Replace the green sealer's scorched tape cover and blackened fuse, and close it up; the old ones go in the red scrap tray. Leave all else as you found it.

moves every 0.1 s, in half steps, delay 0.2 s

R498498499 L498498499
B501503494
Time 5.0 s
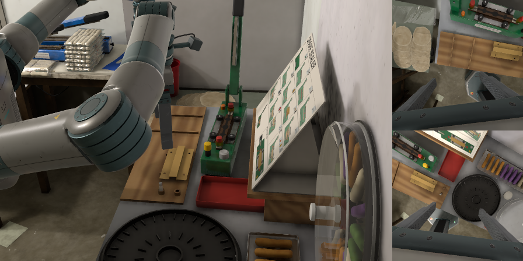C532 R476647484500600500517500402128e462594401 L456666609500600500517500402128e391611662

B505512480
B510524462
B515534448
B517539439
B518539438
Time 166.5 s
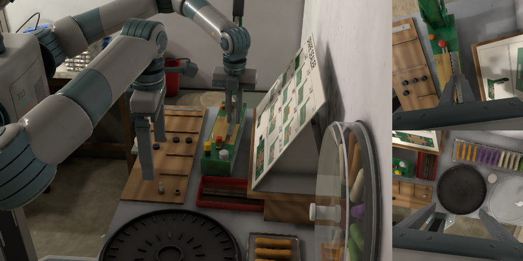C532 R473647457500600500489500401128e428598387 L523695569500600500597500477017e471610635

L498498500
hold
hold
L498500500
L498502500
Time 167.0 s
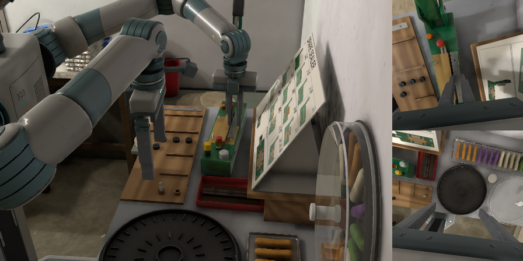C532 R472647457500600500489500401128e428598387 L524695569500600500597500477017e471611635

L498508500
L498512500
L498514500
L498512500
L498508500
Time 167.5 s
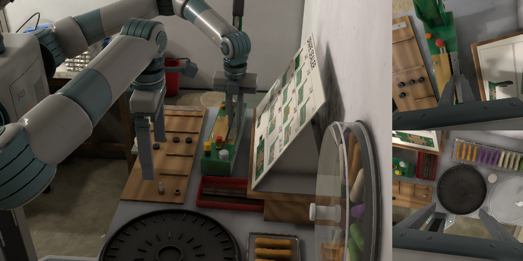C532 R472647457500600500489500401128e428598387 L524697569500600500597500477017e472612635

hold
hold
hold
L498498500500500500510
L498498500500500500506
hold
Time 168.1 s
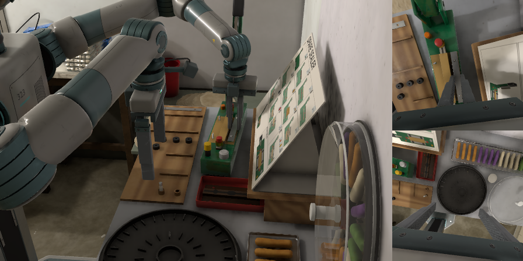C532 R472647457500600500489500401128e428598387 L524699569500600500597500477017e472613635

hold
hold
L496488501
L495478503500502500503
L478466512500514500500
L459464525500530500500
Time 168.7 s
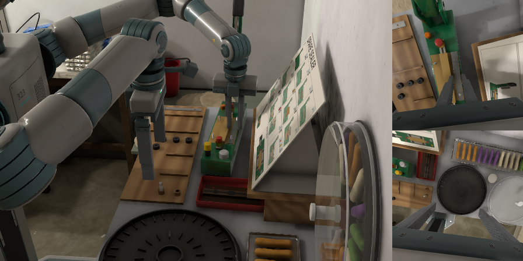C532 R472647457500600500489500401128e428598387 L523697569500600500597500477026e472612635

L438472539500540500500
L424484550500546500500e457490565
L415494557500546500500
L412498560500546500500
L414498561500546502500
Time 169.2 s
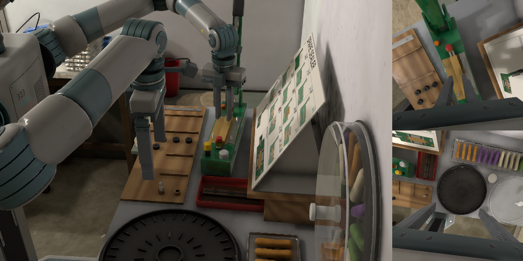C532 R472647457500600500489500401128e428598387 L512693577501600500588499453026e464609646

L418498566500546502500
L424498573500546502500
L429498578500546502500
L436500582500546502500
L444498587500546502500e426520566
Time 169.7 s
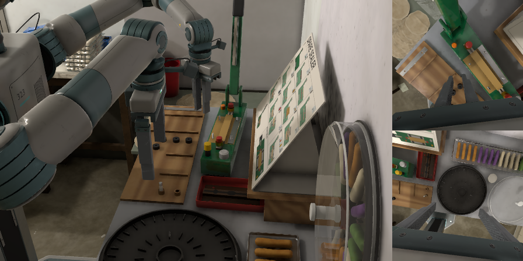C532 R472647457500600500489500401128e428598387 L495693591501600500568499426026e450613663

L449498591502548501500e422522565
L454498594502548500500e417524562
L458500595502546501500
L461500597500546502500
L465504596500546502500
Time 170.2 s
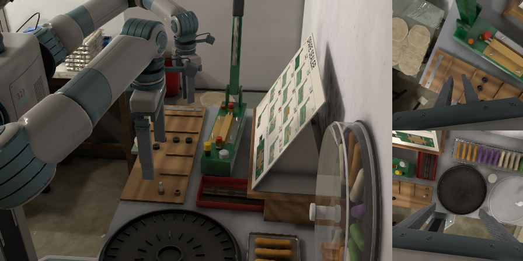C532 R472647457500600500489500401128e428598387 L485693610501600500539500408026e433618677

L465516591500546500500
L470540576502546500500
L477564555502546500500
L486580533502548500500
L493580514502544500500
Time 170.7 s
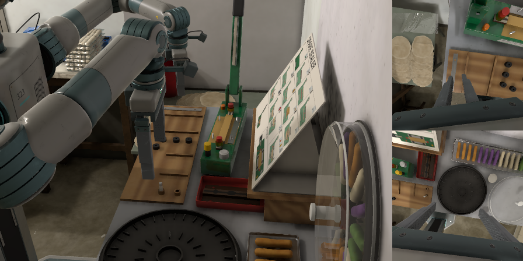C532 R472647457500600500489500401128e428598387 L479698627500600500507500400026e417627686

L497556503500532500500
hold
hold
hold
L498498499
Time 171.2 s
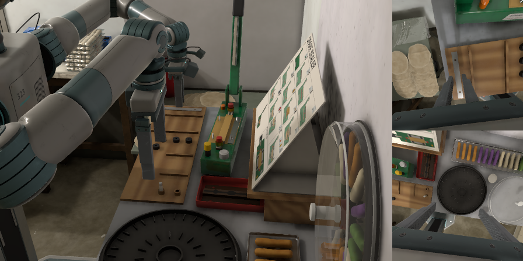C532 R472647457500600500489500401128e429598387 L478709629500600500486500401026e416630686

hold
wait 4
L500514498e509492496
L500528498e513496495
L500532498
L498524499
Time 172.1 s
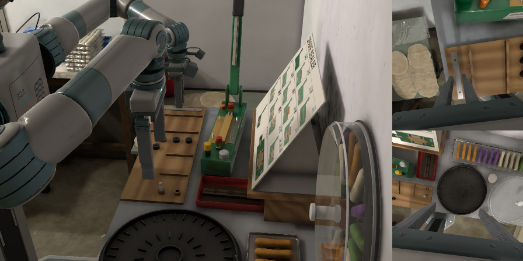C532 R472647457500600500489500401128e428598387 L478711629500600500486500401026e416629686

L498512499
hold
hold
hold
L498498499500502500486
hold
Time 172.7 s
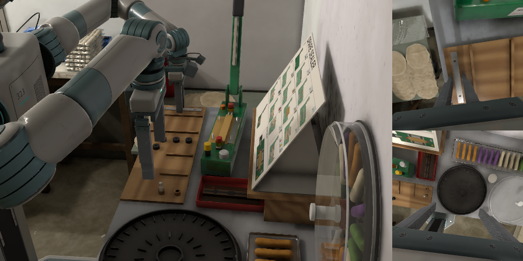C532 R472647457500600500489500401128e429598387 L478715629500600500486500401026e417630686

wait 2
L498496499500500500494
L498492499
L498474499
L498446499
L498422500502492500500
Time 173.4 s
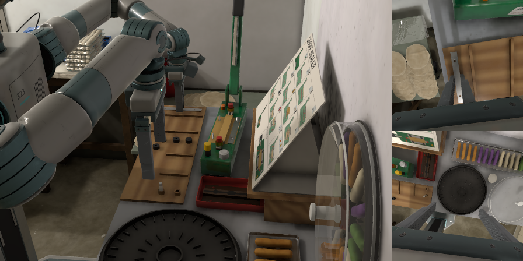C532 R472647457500600500489500401128e429598387 L478714629500600500485500401017e417630686

L500410498502478500500
L499408494500464500500
L499410488500456500500
L501420473500454500500
L502436452500454500500e540462479
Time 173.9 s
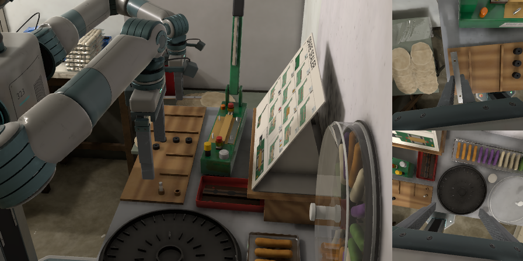C532 R472647457500600500489500401128e429598387 L478699629500600500499500400017e416627686

L506454433500454500500
L504474418500452500500
L506488412500452500500
L506496410500454500500
L508498409498454500500e573464453
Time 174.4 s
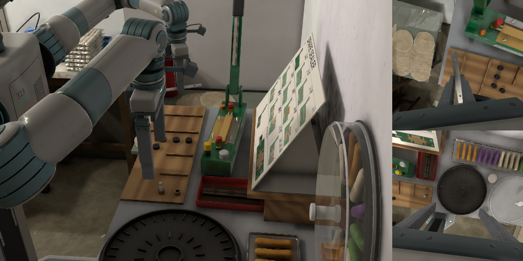C532 R472647457500600500489500401128e429598387 L480688617500600501532500405017e426619681

L510498411498454500500
L517498411498452499500
L523498414500452498500
L531498418500452498500
L540496422500454500500
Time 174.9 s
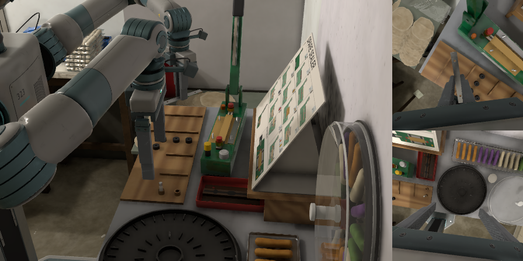C532 R472647457500600500489500401128e428598387 L482688599500600500562500421017e441612670

L547498426498454500500e567474431
L557498434498454499500
L563498441500454498500
L569496447500454498500
L572498451500454498500
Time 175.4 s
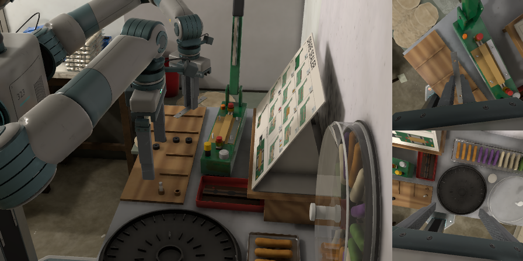C532 R472647457500600500489500401128e428598387 L492688584499600500584501446017e455607657

L573500453500454498500
L564514459500462498500
L548538469500476498500
L526548481e528522470
L511538493e516516483
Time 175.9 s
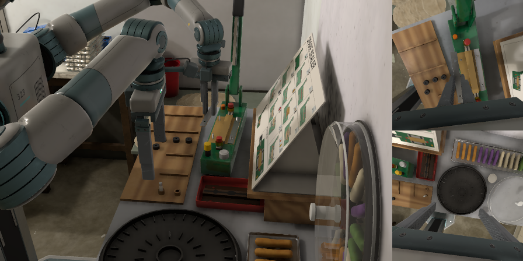C532 R472647457500600500489500401128e428598387 L507689574499600500597501475017e464608645

hold
hold
hold
hold
hold
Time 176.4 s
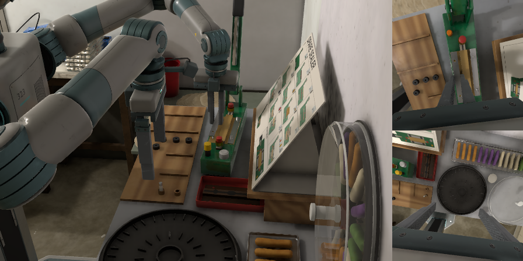C532 R472647457500600500489500401128e428598387 L509695572500600500597500477017e466609643

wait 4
L499498502
L497502505
L497508505500498500500
L497514503
L498514500
L498512500
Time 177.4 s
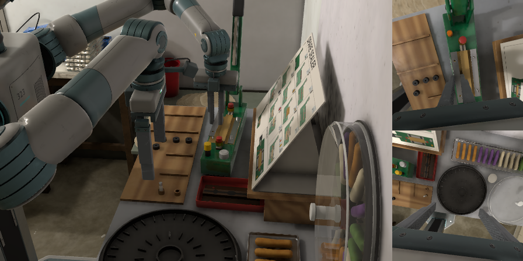C532 R472647457500600500489500401128e428598387 L509696573500600500597500478017e466610644

hold
L498502500
hold
hold
L498498500500500500510
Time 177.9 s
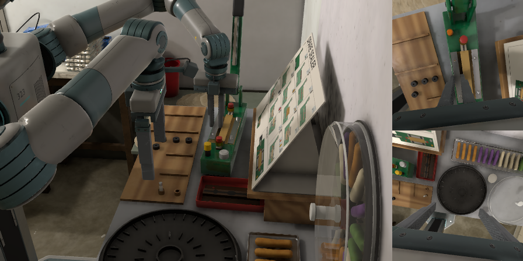C532 R472647457500600500489500401128e428598387 L509699573500600500598500478017e466611644

L498498500500500500506
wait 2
L498494500
L498484500
L486472502500492500508
L466464503500476500500
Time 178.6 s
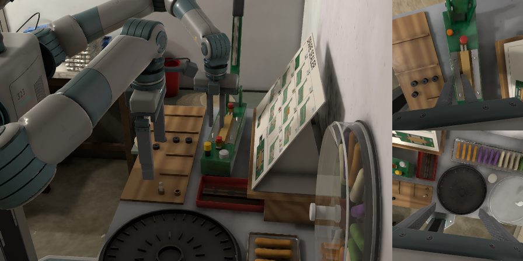C532 R472647457500600500489500401128e428598387 L509698573500600500598500478023e466611644

L436468506500462498500
L404480510500454498500e467476533
L392510513500450500500
L398544512500450500500
L424572509500448502500
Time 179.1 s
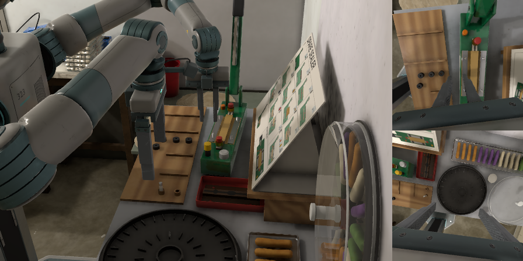C532 R472647457500600500489500401128e428598387 L499693574501600500600499499031e461607649

L455586503499448502500
L480572501499458502500
L492544500498474500500
L496518501500488500500
hold
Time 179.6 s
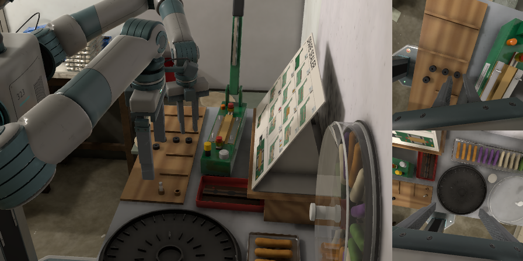C532 R473647457500600500489500401128e428598387 L487707575500600500594500533031e461613652

hold
hold
L498512500500484500500
L498524499500470500500e510508489
L498528499500472500500
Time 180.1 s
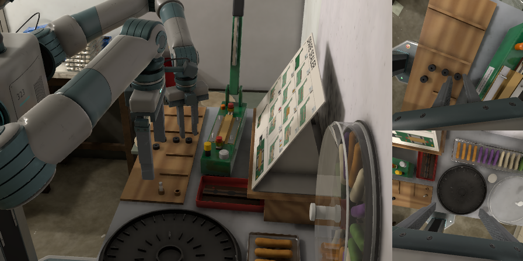C532 R472647457500600500489500401128e428598387 L487709575500600500593500536031e461614652

L498522499
L498512500
hold
L498500500
hold
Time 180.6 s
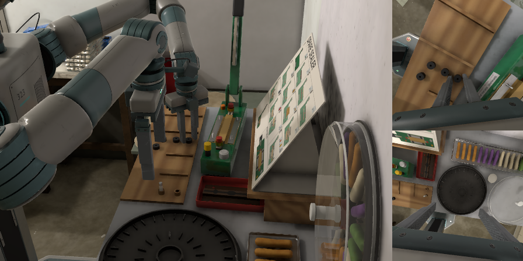C532 R472647457500600500489500401128e428598387 L487713575500600500587500549031e462615651

hold
L498498500500500500481
hold
hold
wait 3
L498486499500490500500
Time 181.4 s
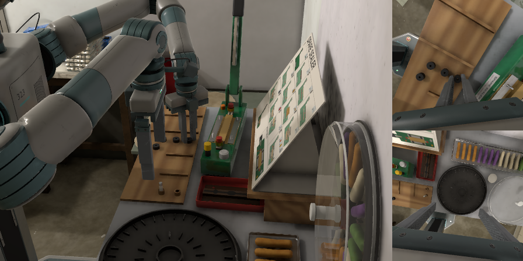C532 R472647457500600500489500401128e428598387 L487713575500600500587500549021e462615651

L498464499500474498500
L500434498500460498500
L501406498500454500500
L517398485500450500500e494442485
L539408467500450500500
L564432444500450500500
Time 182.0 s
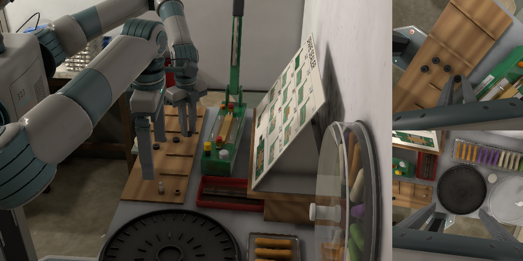C532 R472647457500600500489500401128e428598387 L487703575500600500575500566021e460609652

L581462430500450500500
L583488429500450500500
L573510438500448498500
L551516456500458498500
L527512477500474498500
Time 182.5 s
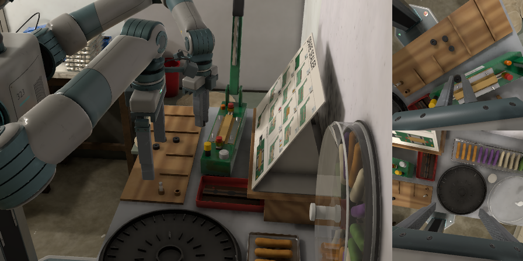C532 R473647457500600500489500401128e428598387 L501692563499600500546500589021e468603637

hold
hold
hold
hold
L496500501
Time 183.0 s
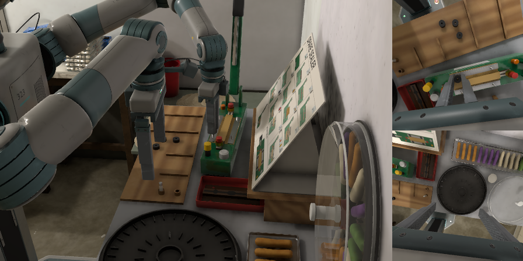C532 R472647457500600500489500401128e428598387 L506694559500600500532500595021e470604633

L496502501
L496508501
L496514501
L498518500e506506492
L498520500
hold
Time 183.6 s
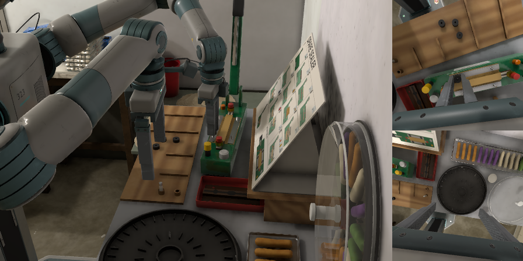C532 R472647457500600500489500401128e428598387 L506697559500600500532500595021e471605633

hold
hold
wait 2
L498500500500542500500
L498500500500584500500
L498500500500618500500
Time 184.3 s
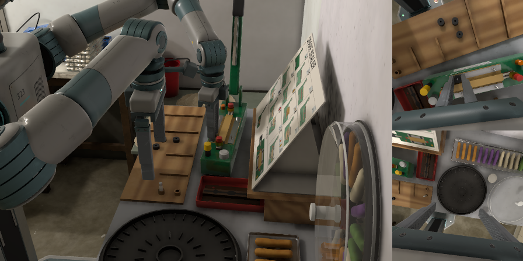C532 R472647457500600500489500401128e428598387 L506698559500600500533500594021e471606633

L498500500500630500500e504520501
L498500500500632500500
L498500500500634500500
L498500500500634500500e504518501
L498500500500634500500
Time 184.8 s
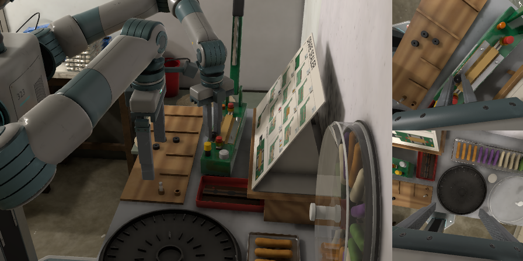C532 R472647457500600500489500401128e428598387 L506698559500600500592500540021e471609634

L498500499500632500500
L498500499500632500500
L496500499500632500500e504516499
L496500499500634500500
L496500501500634500500
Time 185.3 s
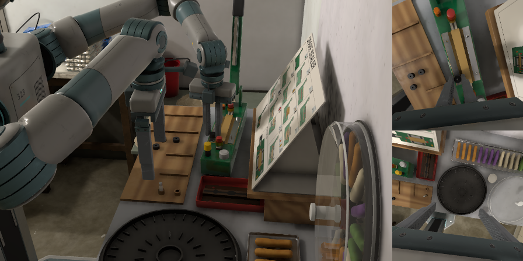C532 R472647457500600500489500401128e428598387 L506698559500600500586500449021e472613635

L496500501500634500500e504514499
L496500501500634500500
L496500501500634500500
L496500501500632500500
L496500501500632500500e503512497
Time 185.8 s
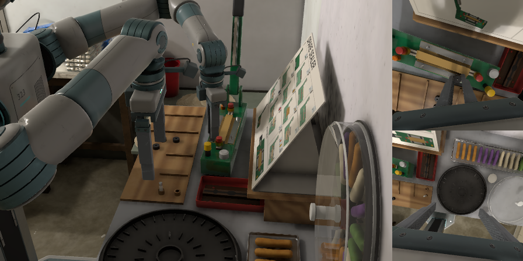C532 R472647457500600500489500401128e428598387 L506698559500600500507500400021e472615636

L496500501500632500500
L496500501500626500500
L496500501500592500500
hold
hold
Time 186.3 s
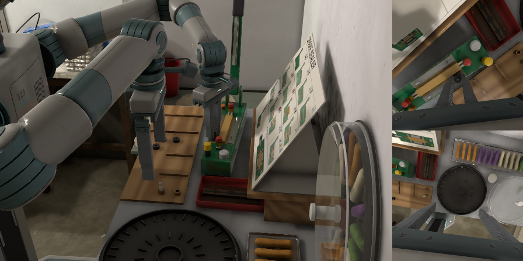C532 R472647457500600500489500401128e428598387 L506698559500600500425500434021e472618636

hold
hold
hold
L496500501500500500510
L496500501500500500508
hold
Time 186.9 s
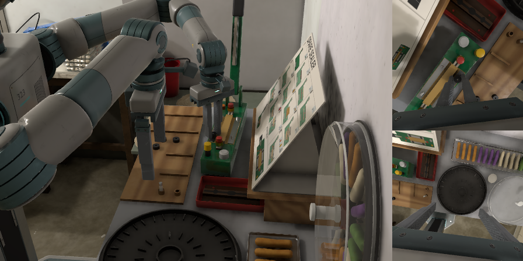C532 R472647457500600500489500401128e428598387 L506698559500600500416500446021e472618636

hold
L499498502500474500500
L498496500500430500500e502492493
L498496500500390500500
L500496500500368500500
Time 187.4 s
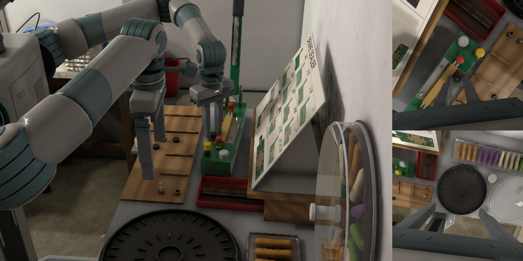C532 R472647457500600500489500401128e428598387 L506699559500600500420500440029e472618636

L500498500500360500500e502488491
L498498500500356500500
L498498500500356500500
L498496500500356498500e500486494
L498498500500356498500
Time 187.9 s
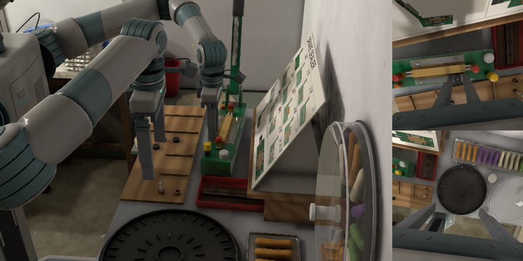C532 R472647457500600500489500401128e428598387 L506698559500600500501500400029e472615636

L498498500500356498500
L498498500500356500500e500486494
L498498500500356500500
L498498500500356500500e500482492
L496498501500356498500
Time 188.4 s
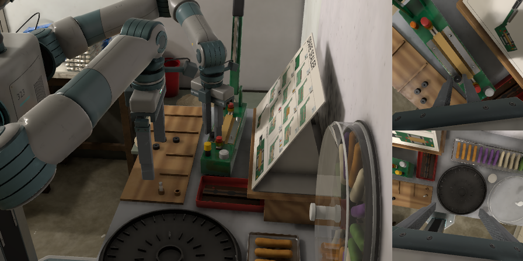C532 R472647457500600500489500401128e428598387 L506698559500600500586500450029e472612635

L498498500500358498500
L498498500500358498500e500484492
L498498500498356499500
L498498500498356499500e499480490
L498498500500356500500
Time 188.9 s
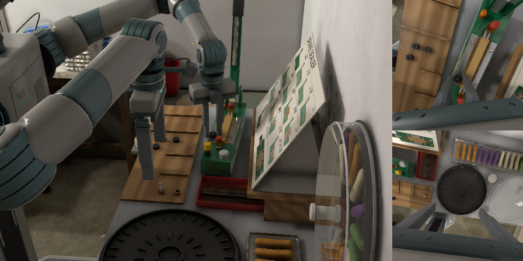C532 R472647457500600500489500401128e428598387 L506698559500600500588500548029e471608634

L498498500500356500500
L498498500500356500500e500480485
L498498500500356500500
L498498500500356498500
L498498500500356498500e498478486
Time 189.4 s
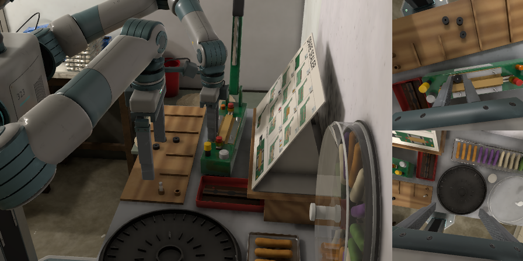C532 R472647457500600500489500401128e428598387 L506698559500600500504500600029e471604632

L498498500500358498500
L498498500500358500500
L496498501500356500500e499476482
L498498500500356500500
L499498502500380500500
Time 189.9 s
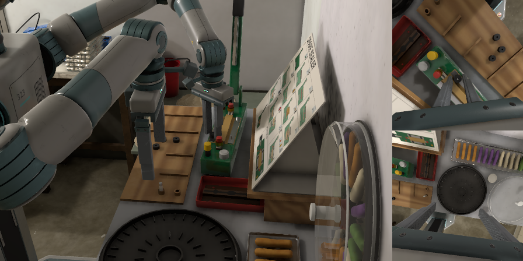C532 R472647457500600500489500401128e428598387 L506698559500600500416500555029e470599630

L498498500500424500500
hold
hold
hold
hold
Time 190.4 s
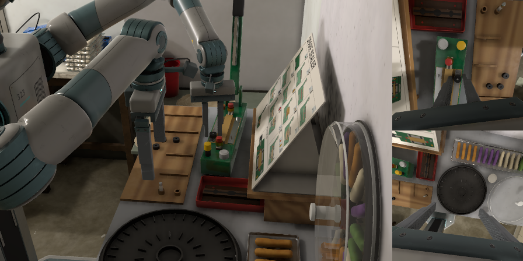C532 R472647457500600500489500401128e428598387 L506698559500600500400500494029e470596628

L498498500500502500484
hold
hold
hold
L498498500500506500492
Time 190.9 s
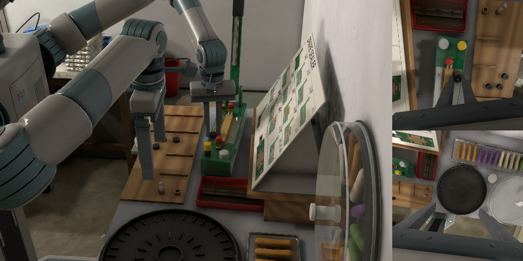C532 R472647457500600500489500401128e428598387 L506698559500600500400500494021e470596628

L498498500500544500500
L498498500500588500500e504516507
L498498500500624500500
L498498500500638500500
L498498500500642500500
L498498500500642500500e505528511
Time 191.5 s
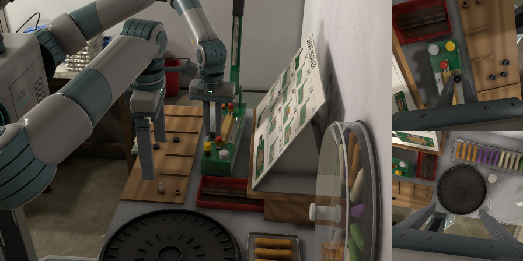C532 R472647457500600500489500401128e428598387 L506698559500600500409500542021e470599630

L498498500500642502500
L498498500500642502500
L498498500500642500500e505522505
L498498500500644500500
L498498500500644500500
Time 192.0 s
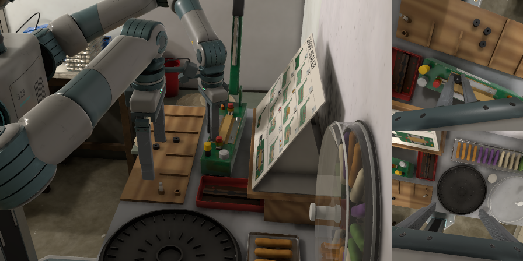C532 R472647457500600500489500401128e428598387 L506698559500600500488500599021e471604632

L498498500500644500500
L498498500500642500500e505522503
L498498500500642500500
L498498500500642500500
L498498500500644500500e504518501
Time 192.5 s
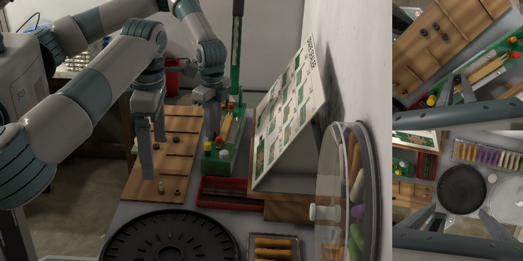C532 R472647457500600500489500401128e428598387 L506698559500600500579500562021e471608634

L498498500500644500500
L498498500500644502500
L498498500500642502500
L498498500500642502500e504516499
L498498500500642500500
